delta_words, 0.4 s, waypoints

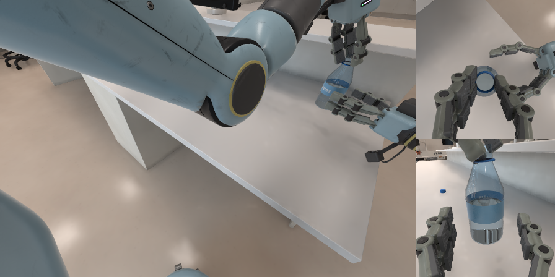R 344 216 377, -40 1 91, 91 0 40, 76. L 328 133 404, 51 86 4, 9 0 -100, 23. Camera 343, 0 69 72, 100 0 0

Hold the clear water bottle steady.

R left 15 up 3 away 31 tipaway 0 open 1 L up 1 ccw 1 close 9
